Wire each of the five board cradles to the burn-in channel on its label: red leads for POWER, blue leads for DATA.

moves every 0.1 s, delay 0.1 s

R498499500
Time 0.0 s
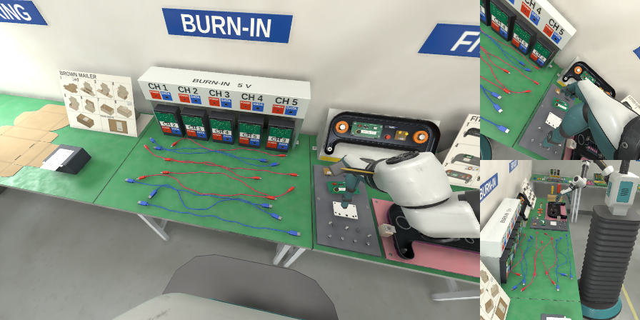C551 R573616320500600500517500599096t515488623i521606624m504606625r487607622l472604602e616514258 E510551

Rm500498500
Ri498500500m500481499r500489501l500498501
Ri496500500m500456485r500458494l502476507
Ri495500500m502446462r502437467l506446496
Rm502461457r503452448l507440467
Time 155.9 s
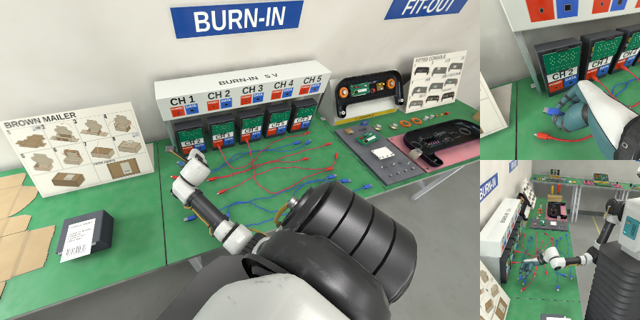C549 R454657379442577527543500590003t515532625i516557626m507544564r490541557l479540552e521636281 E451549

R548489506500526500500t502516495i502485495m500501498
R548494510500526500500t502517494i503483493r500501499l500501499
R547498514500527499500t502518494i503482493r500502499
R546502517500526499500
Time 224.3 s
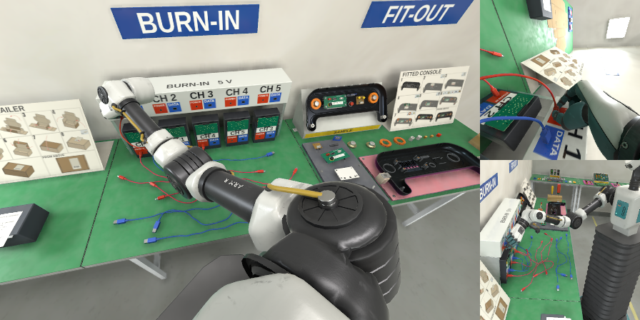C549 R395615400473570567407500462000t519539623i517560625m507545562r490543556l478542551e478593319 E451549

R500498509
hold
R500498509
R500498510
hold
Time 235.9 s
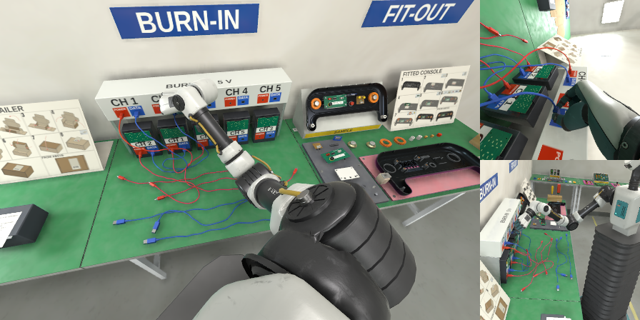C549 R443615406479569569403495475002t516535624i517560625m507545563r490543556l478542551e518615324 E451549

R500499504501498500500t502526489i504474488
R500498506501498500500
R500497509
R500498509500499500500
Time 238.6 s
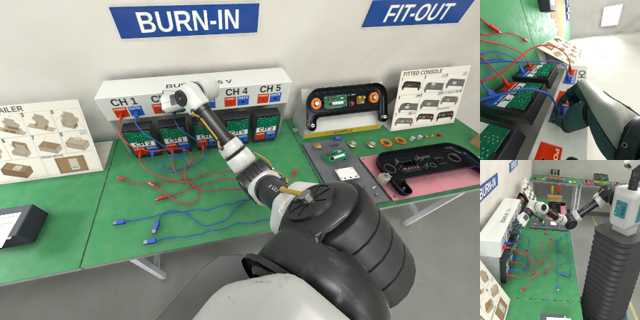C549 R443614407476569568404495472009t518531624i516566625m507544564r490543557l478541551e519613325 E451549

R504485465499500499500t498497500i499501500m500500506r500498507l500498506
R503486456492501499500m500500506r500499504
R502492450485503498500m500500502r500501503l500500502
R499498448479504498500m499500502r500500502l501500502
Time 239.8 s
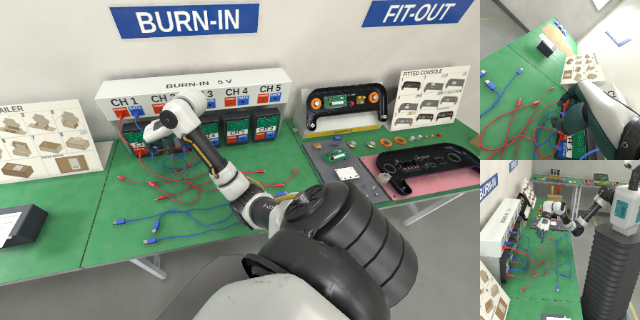C549 R442623356489599507401490492012t516528624i515567625m506543574r490540566l478539559e514624311 E451549

R493527465476504497500
R492529467477504497500
R492532467476505497500
R492534468476505498500
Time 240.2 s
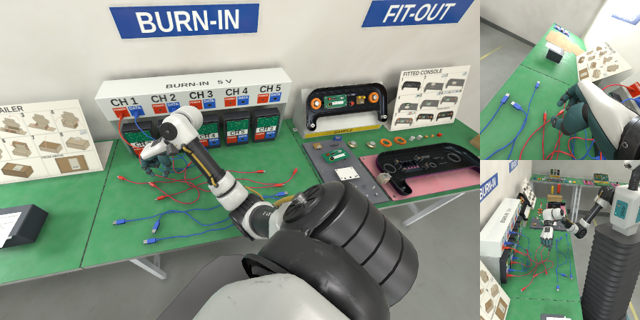C549 R439635341493596475400493501012t516528624i515567625m506543574r490540566l478539559e515627304 E451549

R493537469477505498500
R492540472478504498500
R492543474479504498500
R492543479482503498500
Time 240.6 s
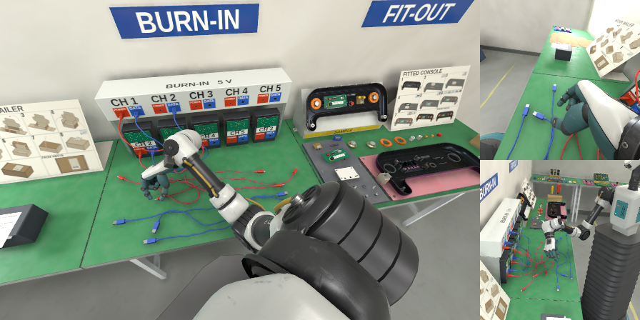C549 R436651329493584447400498509012t516528624i515567625m506543574r490540566l478539559e516630298 E451549

R493541483486503499500
R494533490493502499500
R496524494
R498512497
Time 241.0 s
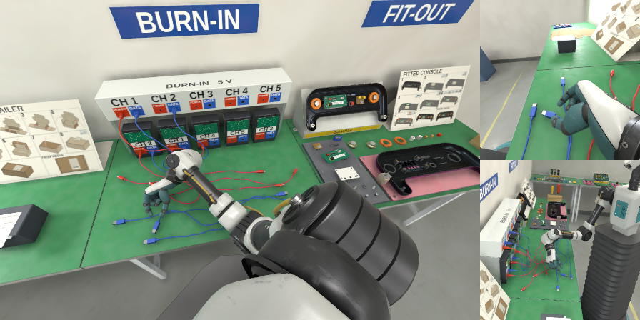C549 R434665324493577436401501511012t516528624i515567625m506543574r490540566l478539559e515631295 E451549

hold
R500499499
hold
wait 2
R500503494500501501500
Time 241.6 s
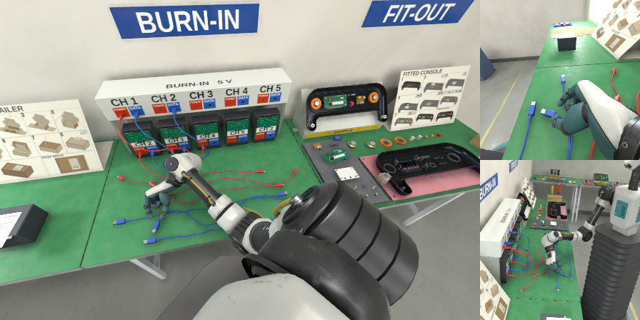C549 R433666324493577436401501511012t516528624i515567625m506543574r490540566l478539559e515631295 E451549

R500507490500502501500
R500511488
R499511491500501500500t499503500i500496500
R499511493
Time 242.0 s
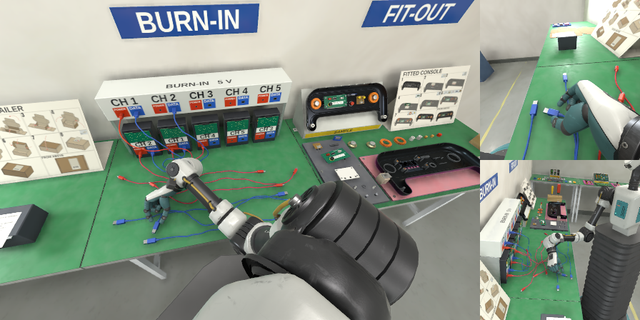C549 R433670321491577436401500513011t516528624i515566625m506543574r490540566l478539559e515633291 E451549

R499507496i500496500
R500503498t500503500i500496500
Ri500496500
Ri500495500
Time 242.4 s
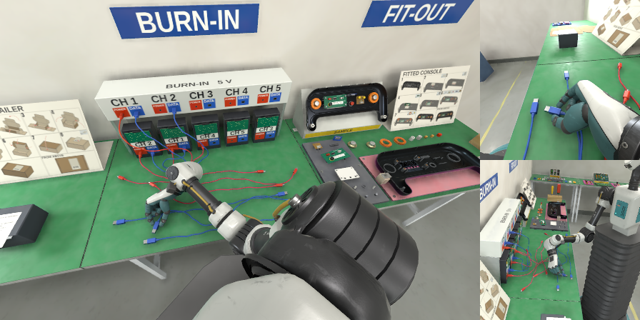C549 R433672320491577436401500513007t516531624i515562626m506543574r490540566l478539559e515633291 E451549

Rt499504500i500494500
Ri501494500
R501501498t499500500i500497499
Rt500506498i501491497m500500499r500500499l500500499
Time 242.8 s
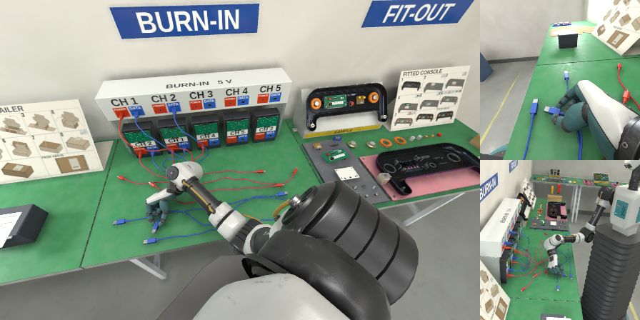C549 R433672320491577437401499514004t516532625i516560626m506544574r490540566l478539559e515633291 E451549

Rt500513496i502486495m500500497r500500497l501500497
Rt501517494i503483493
Rm500500497r500500497l501501497
Ri503483494m500500497r500500497
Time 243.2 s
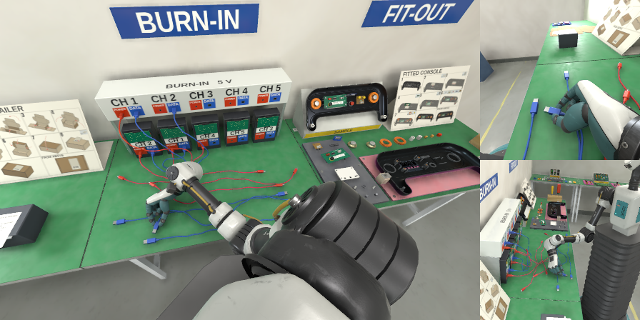C549 R433672320491577436401500513002t516533624i516557625m506544571r490540562l479540556e515633291 E451549

Rm500500497l500500498
Rm500500497r500500497l500500498
hold
R500499498m500500497r500501497l500501498
R502492499
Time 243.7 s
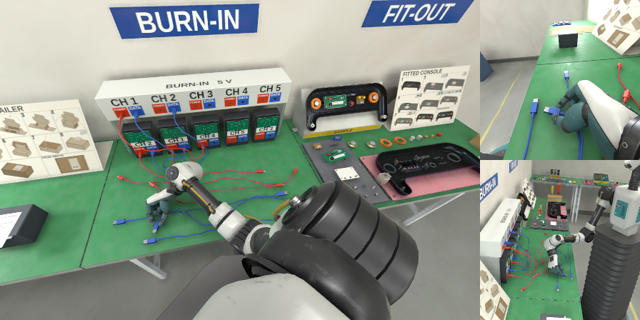C549 R433672320491577437401500513003t516533624i516557626m506544567r490541558l479540553e515633290 E451549

R506483502500501500500m500500497l500501498
R515475509500505500500t501512497i502488496m500500497r499501499
R524473515500510500500t501507498i501492497m500501498l500501499
R534475521500516500500t501508498r500501499
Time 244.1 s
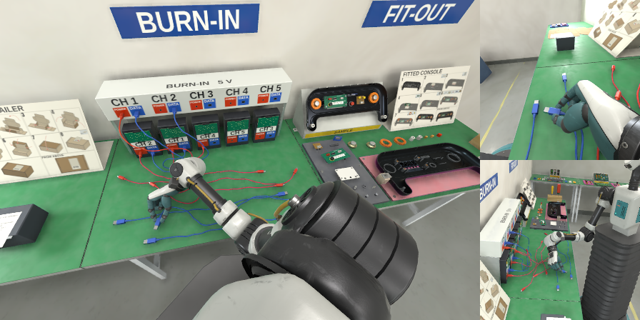C549 R438664324487577437402500520003t515533624i516558626m506544563r490542557l478542551e523634292 E451549

R539479524500521500500t501509498r500501499
R541484524499524500500t501511497i502489496
R540487524499525500500t501513496i502488496
R539490524500526500500t501514496i502486495r500501500
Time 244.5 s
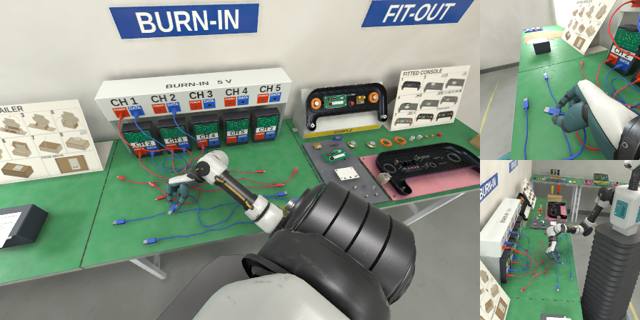C549 R453658334469577444413500549004t515533624i516558626m506545563r490542556l478542551e548631296 E451549

R537492524500526500500t502516495i503485494
R536494523500526500500t502517494i503483493
R535495522500526500500
R534496521500526500500
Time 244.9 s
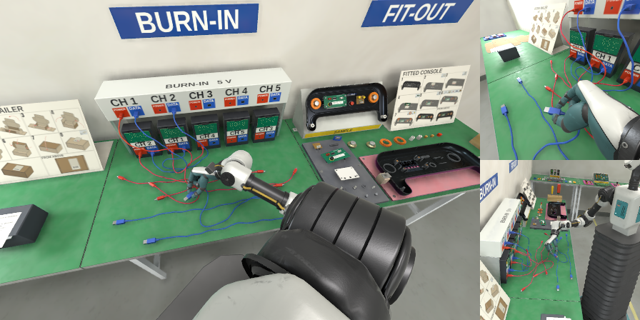C549 R467655344451577459436500576003t515533624i516558625m506545563r490543556l478542551e571621297 E451549

R534496521500527500500
R533497522500527500500
R532498522500527500500
R532499522500527500500
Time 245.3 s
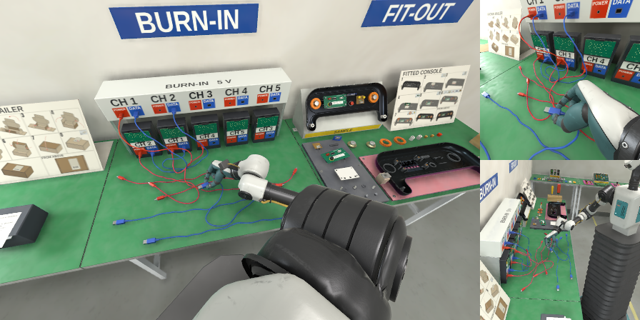C549 R480654354439577478467500594003t515533624i516558625m506545563r490543556l478542551e584612296 E451549

R531500522500527500500
R531500522500527500500
R531500522501528500500
R531501522500528500500
